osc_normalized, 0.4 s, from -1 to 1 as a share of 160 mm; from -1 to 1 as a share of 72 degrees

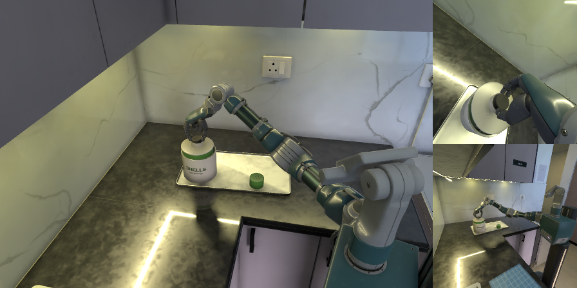R 699 -405 186, 0 -1 -100, 98 21 0, 34, tips 16 23 124, 23 71 125, 7 71 125, -10 42 56, -22 42 51. Base. Camera 111 495 884, 40 -72 -56, -88 -47 -3

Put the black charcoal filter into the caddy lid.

[0.001, -0.001, -0.019, 0.000, 0.000, 0.000, 0.60, 0.000, 0.000, 0.000, 0.000, 0.000, 0.000, 0.000, 0.000, 0.000, 0.000, 0.000, 0.000, 0.000, 0.000, 0.000, 0.000, 0.000, 0.000]
